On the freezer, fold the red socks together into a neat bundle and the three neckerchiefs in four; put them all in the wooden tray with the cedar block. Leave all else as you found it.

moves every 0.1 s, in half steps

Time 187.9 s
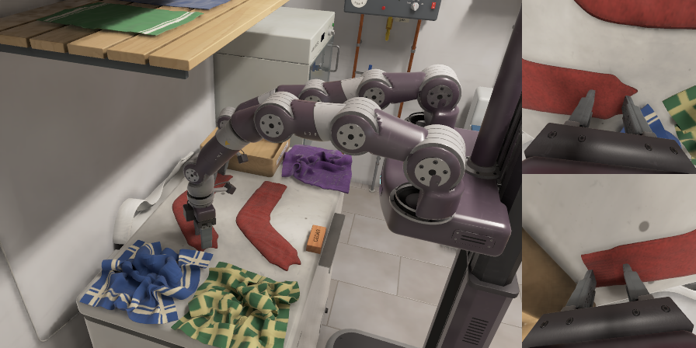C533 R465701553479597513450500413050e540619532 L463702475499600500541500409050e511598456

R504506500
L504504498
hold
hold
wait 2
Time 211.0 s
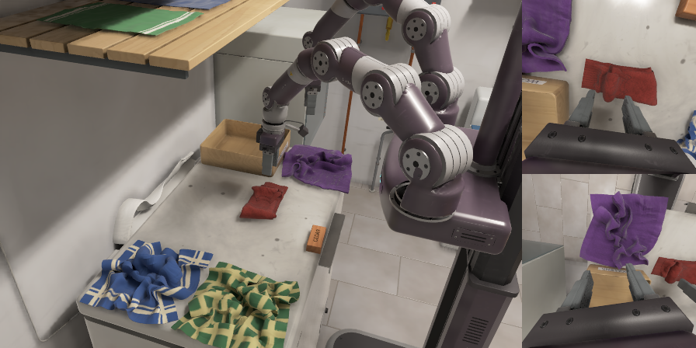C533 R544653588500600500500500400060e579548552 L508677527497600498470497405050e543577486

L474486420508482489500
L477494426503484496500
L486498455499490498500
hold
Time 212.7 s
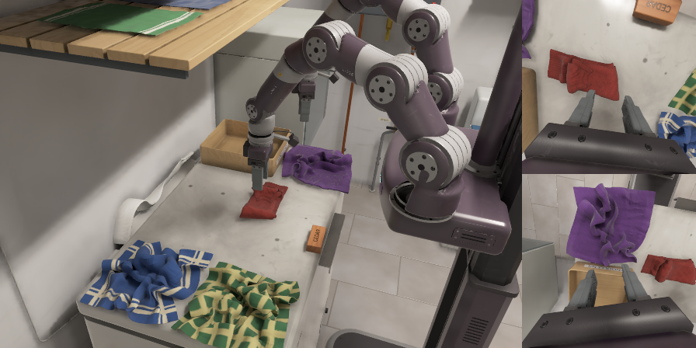C533 R537656576500600500501500400046e576548546 L501672502500600500476501403050e536564471

R470512434 L489482435498504501500
R469514432 L488480433498506501500
R468514429499498503500 L488480429500506500500
R467516427501496502500 L487480427500506500500
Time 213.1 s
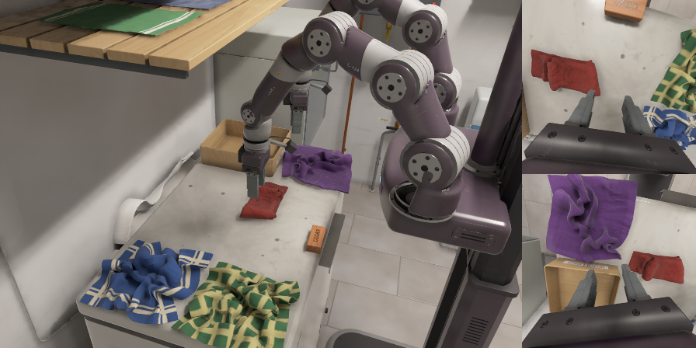C533 R529659561500600500503500400046e571549540 L498669487500600501472501404050e535558462

R465516428 L487480427498506501500
R465518428503496501500 L489480426498506501500
R462522427503496501500 L488478424500508500500
R462522427504496503500 L486476425500508500500
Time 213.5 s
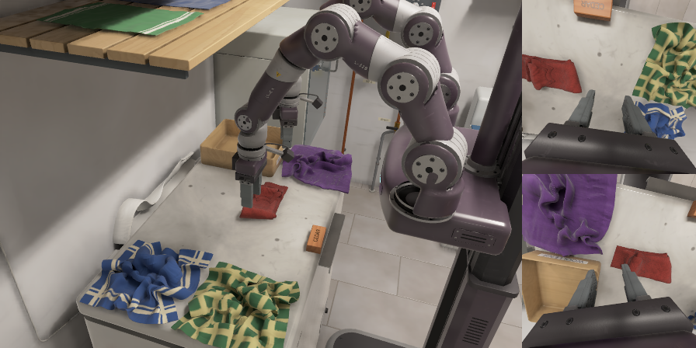C533 R521664545500600503505503400046e564552531 L495664470500600501466501406050e534553452

R462524427505496502500 L485476424498510501500
R462526427505496502500 L488476424498514501500
R463528429505494502500 L487476427497516499500
R464530431505494502500 L487476427497516499500
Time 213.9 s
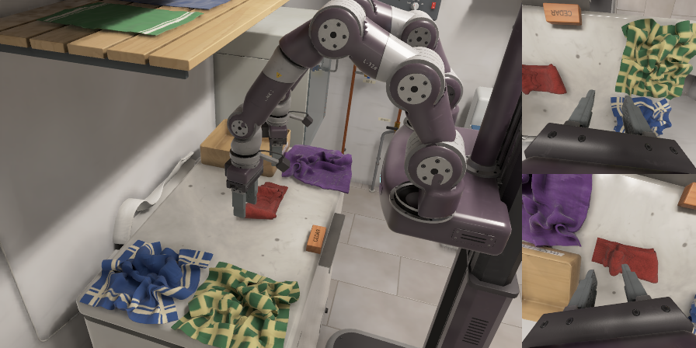C533 R512670529499600508509508401046e557558521 L492659454500600500457500410050e535548442

R467532432505496502500 L487476427500514500500
R471534436505496502500 L486476430500514500500
R474534441505496502500 L487478432498514501500
R476536445504496503500 L489476435498514501500
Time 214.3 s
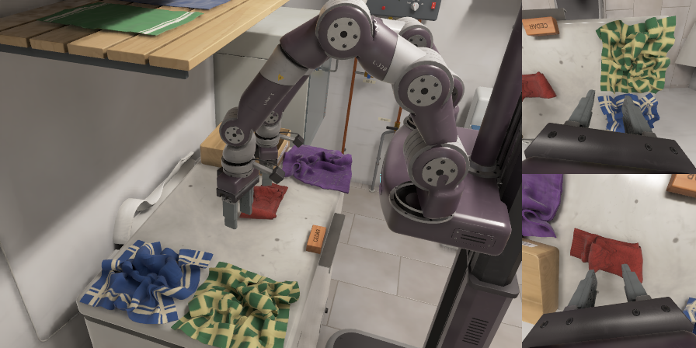C533 R505678514499599513512513402046e551566511 L489655438499600501447500415050e535545433

R477538446504498503500 L490476437497514499500
R478540453504498503500 L490478441497514499500
R483542457504498503500 L492480445500512500500
R485542460503498501500 L492480448500510500500
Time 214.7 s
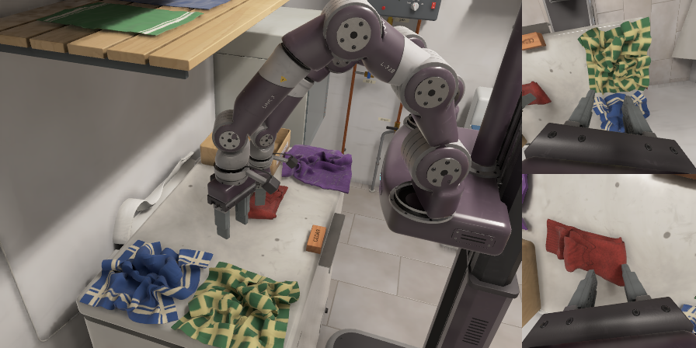C533 R500688504498599516513516402046e547576503 L487650425500600501439501421050e536544426

R488538466503498501500 L493482454498510501500
R494522481 L497488474
R500506496
hold
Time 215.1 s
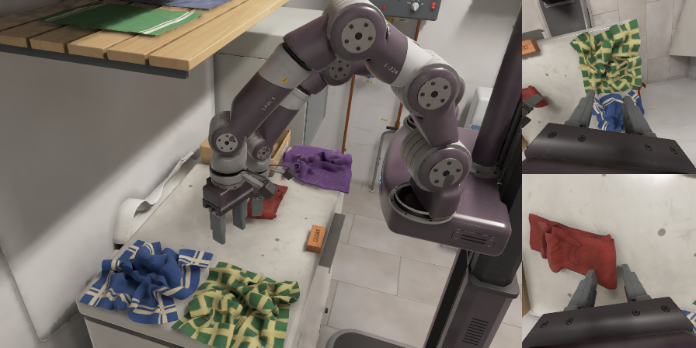C533 R499692500498599517514517402046e545582499 L485648420500600500436500423050e537543423

hold
hold
hold
hold
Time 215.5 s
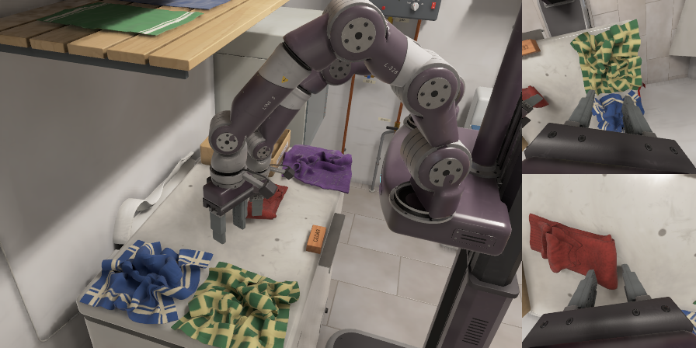C533 R499692500498599517514517402046e545582499 L485648420500600500436500423050e537543423

R504498503 L503498505
hold
L504498503
hold
hold
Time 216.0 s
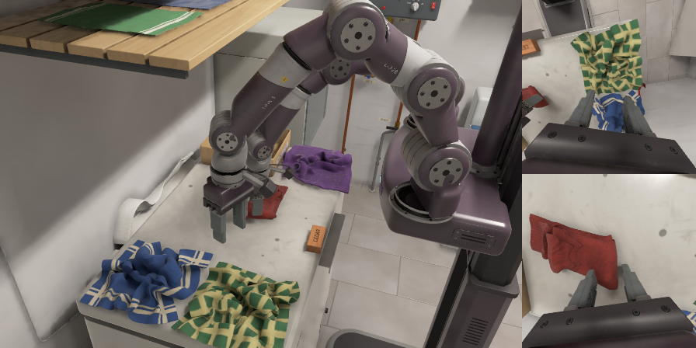C533 R499692500498599517514517402046e545582499 L486648421500600500436500423050e537543423

R502510504
R502520508
R503522510501500502500
R502522508
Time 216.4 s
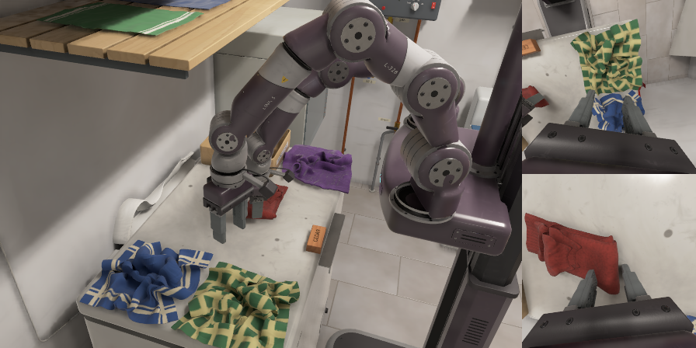C533 R499695501498599517514517402046e544585500 L486648420500600500436500423050e537543423

R501522506
R501518506500500500500
R503512505
R501502502
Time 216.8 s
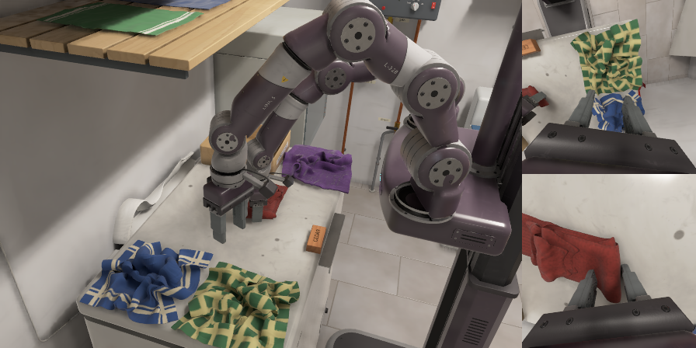C533 R499700502498598517514518402046e543589500 L486648421500600500436500423050e537543423

hold
hold
hold
R503500501
R503502501
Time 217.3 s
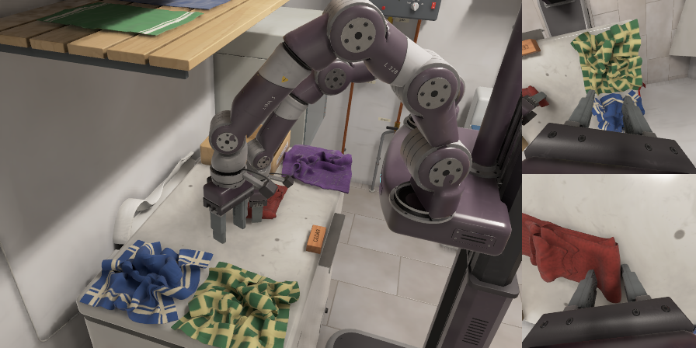C533 R499700502497598517514518402046e543589500 L486648421500600500436500423050e537543423

R502504504
R502504504
hold
R503502501
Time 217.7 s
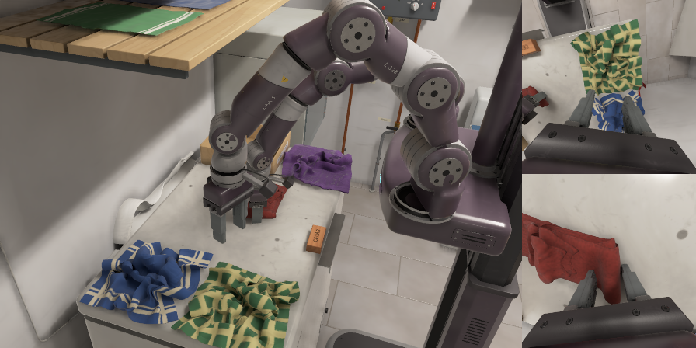C533 R499701503497598517514518402046e543590500 L486648421500600500436500423050e537543423

R503504501
hold
hold
R502504504
hold
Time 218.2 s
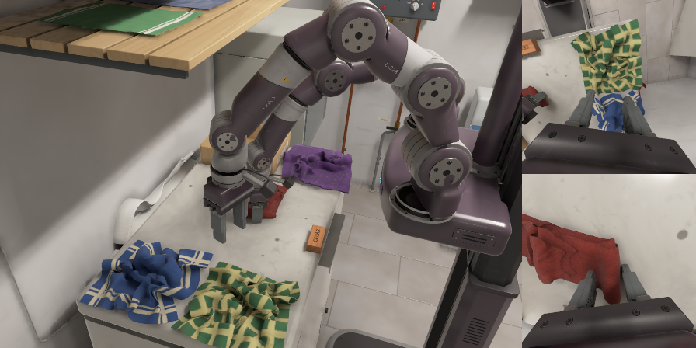C533 R499701503497598517514517402046e543590500 L486648420499600500436500423050e536543423

R502502504502500499493
hold
R501500506500500500492
R502500508
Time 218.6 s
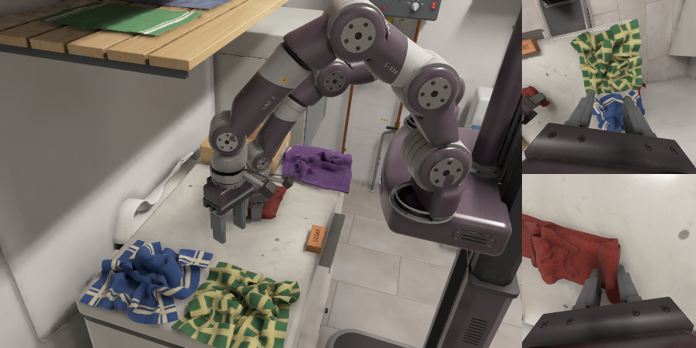C533 R498701503498598517514518403030e543590501 L486648421500600500436500423050e536543423

R502500508501500502492
R502500508
R502500508500500500492
R502502508
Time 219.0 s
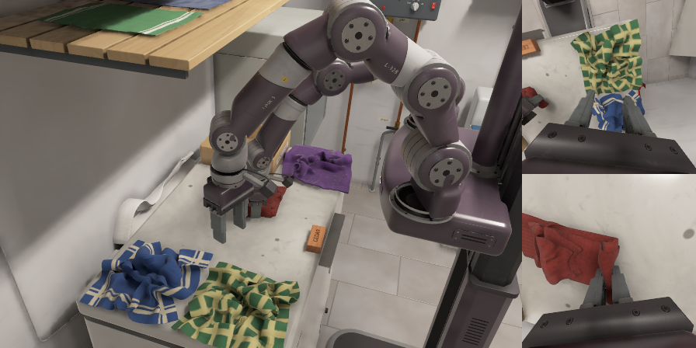C533 R498701504497598518514518403015e543590501 L486648420499600500436500423050e537543423

R502502508500500500493
R503500510
R503502510500500500495
R502502508500500500495
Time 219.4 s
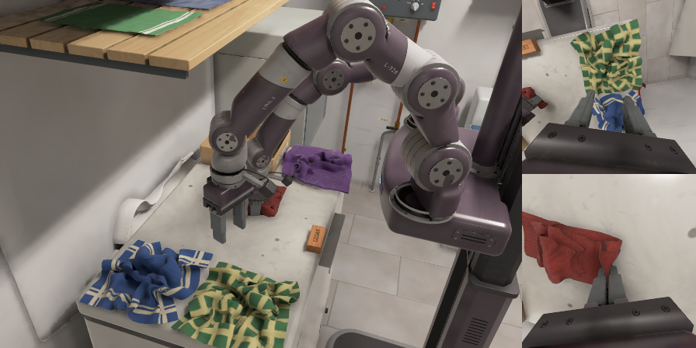C533 R498701506497598518514518403008e543590502 L486648420500600500436500423050e536543423

R502502508
hold
hold
hold
R503498501
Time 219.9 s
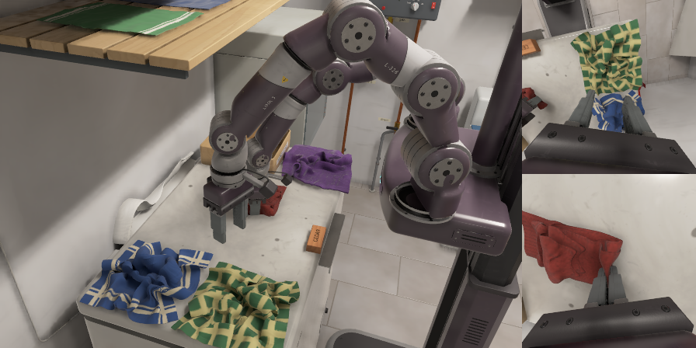C533 R498701507497598518514518403008e543590503 L486648420500600500436500423050e536543423

R504494503496504500500
R506490506492508502500
R506486506490508503500
R504482507489508504500
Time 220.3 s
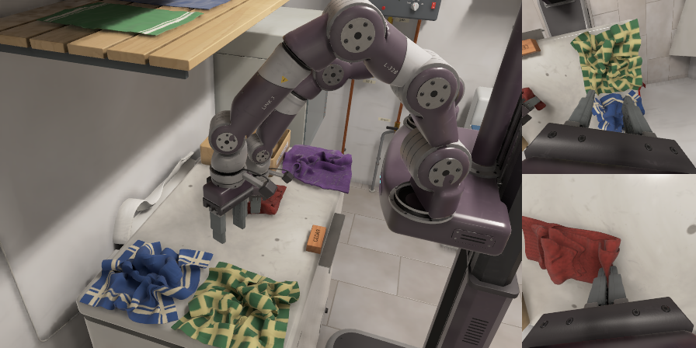C533 R498699507497599514509514401007e543587505 L485648421500600500436500423050e537543423

R504482507489510504500
R504482507490510503500
R507482508489510501500
R507478508488512502500
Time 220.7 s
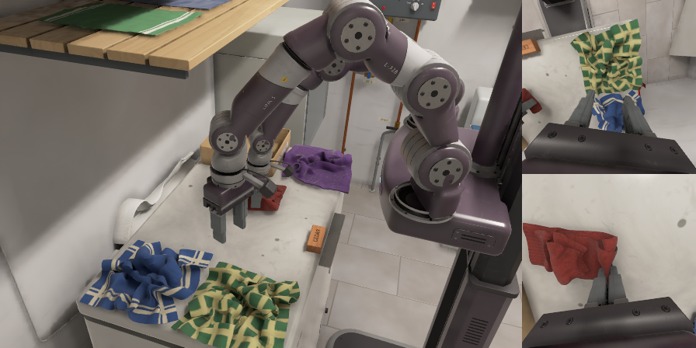C533 R499695509495600506502506400007e544583508 L486648421500600500436500423050e537543423

R506478511487512505500
R507478512487512505500
R507480512488512502500
R509480513488512502500
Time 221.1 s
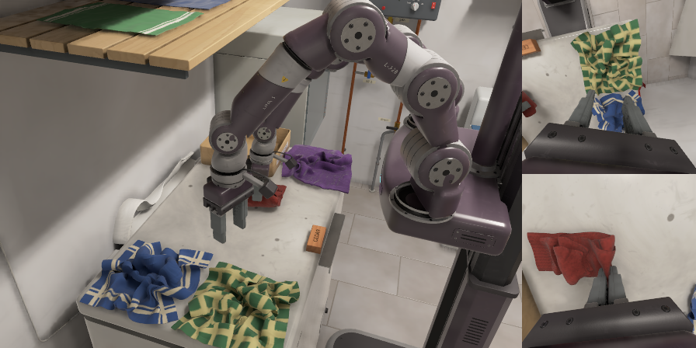C533 R500691511492600497493496400007e546577513 L486648421500600500436500423050e537543423

R509480516489512504500
R507480517487512505500
R510480518486514503500
R511482517486514503500
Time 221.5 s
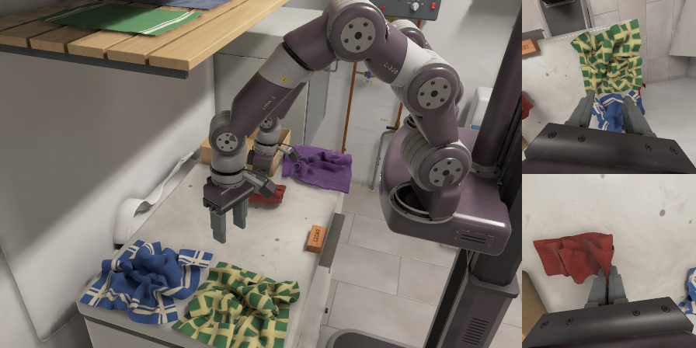C533 R501687514488599488484486402007e549573519 L486648421500600500436500423050e537543423

R510484518487512505500
R511486519487512505500
R511486519487514505500
R510488518486514503500
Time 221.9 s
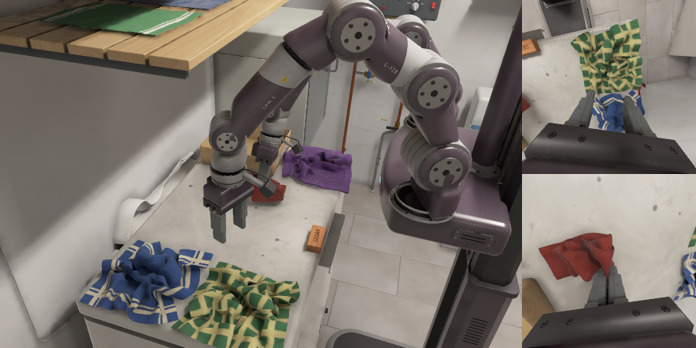C533 R503684518484597481476477406007e552571524 L486648421500600500436500423050e537543423

R509490520486512503500
R509492520487512505500
R511496519487514505500
R510496518487514505500
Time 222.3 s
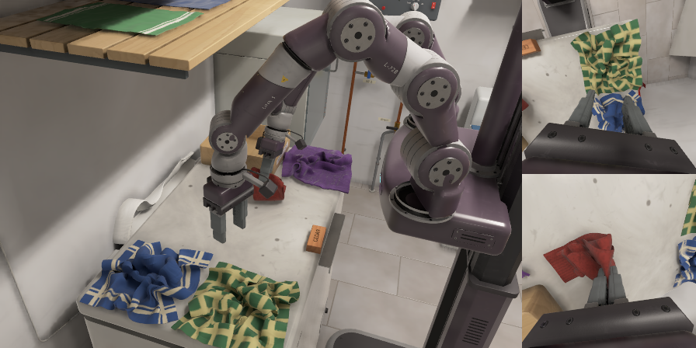C533 R505683523478593472467466412007e556571530 L486648421500600500436500423050e536543423

R510498518486512503500
R510498518486512503500
R510502518487514505500
R509504516487514505500
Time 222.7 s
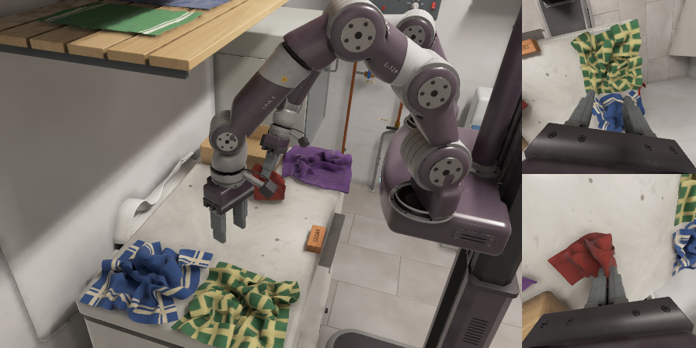C533 R507683526472589465460456420007e559573535 L486648421500600500436500423050e536543423

R510504515489512504500
R509506513489512504500
R507508512489512504500
R506508511487512505500
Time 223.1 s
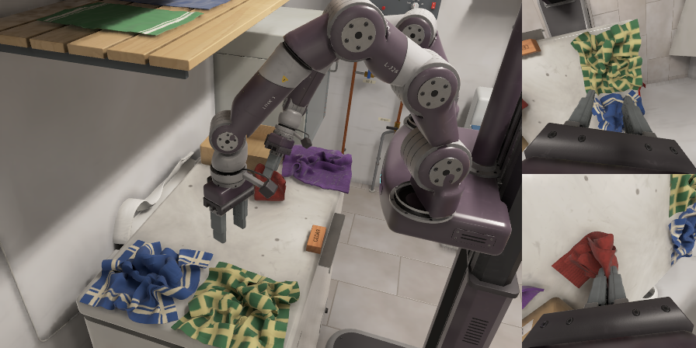C533 R508684529466585460455448428007e561576539 L486648421500600500436500423050e537543423

R506508511489512504500
R506510511489512504500
R505510509489510504500
R506510506489510504500
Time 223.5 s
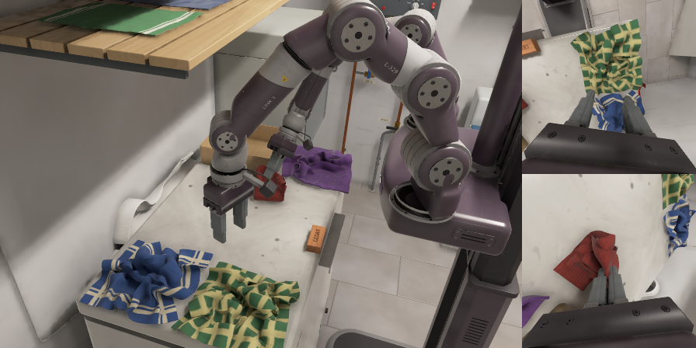C533 R509687532459580456451440437007e562580542 L486648421500600500436500423050e536543423

R505512504490510503500
R505512504490510503500
R504512503490510503500
R502510504493508504500
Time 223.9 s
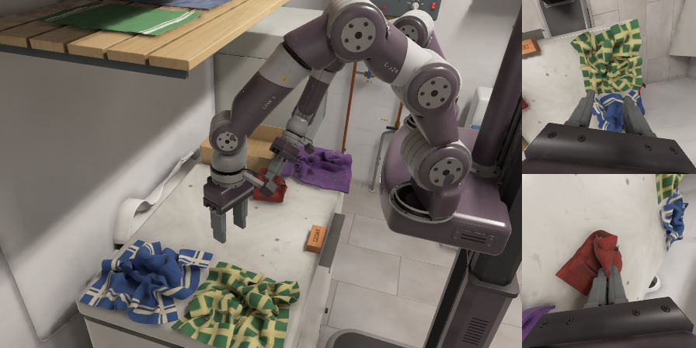C533 R509690532454576453448434445007e563584545 L486648421500600500436500423050e536543423

R504506503496506502500
R504500500498502501500
R502498499
hold
